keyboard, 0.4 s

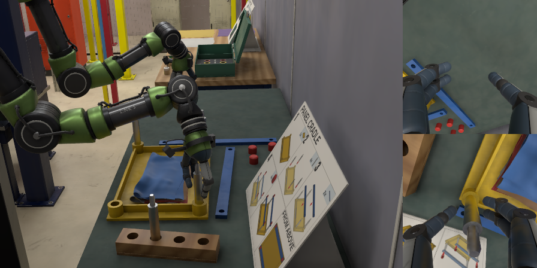R -31 579 994, -2 100 2, -45 -2 89, 42, tips 0 -30 145, 12 29 147, -12 29 147. L -86 537 1609, 0 100 0, 61 1 79, 60, tips 0 39 145, 12 -38 146, -12 -38 147. Base. Camera 668, -2 40 92, 100 4 0

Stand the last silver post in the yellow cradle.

R> r24
